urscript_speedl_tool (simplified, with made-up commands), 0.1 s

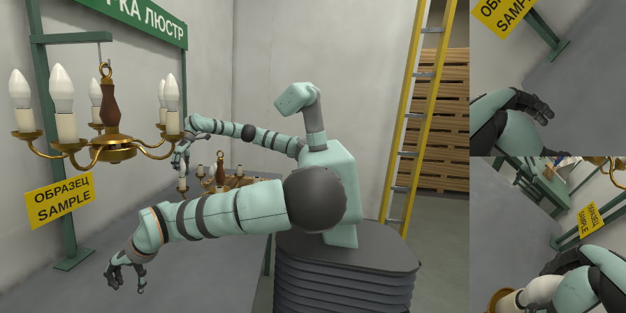R -218 286 961, 0 100 1, -55 0 -84, 33, tips 13 16 104, 20 62 105, 6 62 105. L -229 413 444, 0 100 0, 97 0 -26, 45, tips 12 -10 104, 20 -68 105, 6 -68 105. Base. Camera 498, 0 24 97, 100 -2 0

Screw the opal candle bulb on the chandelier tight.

right: speedl(in_tool([0.008, -0.001, -0.001, -0.02, 0.04, 0.23]), a=5)
right: rq_move(158)
right: set_thumb([0.000, -0.034, -0.010])
right: set_index([-0.002, 0.035, 0.000])
right: set_middle([0.000, 0.025, 0.001])
left: speedl(in_tool([0.000, 0.000, 0.000, 0.00, 0.00, 0.00]), a=5)
left: rq_move(112)
left: set_thumb([0.000, 0.000, 0.000])
left: set_index([0.000, 0.000, 0.000])
left: set_middle([0.000, 0.000, 0.000])
set_base([0.000, 0.000, 0.00])
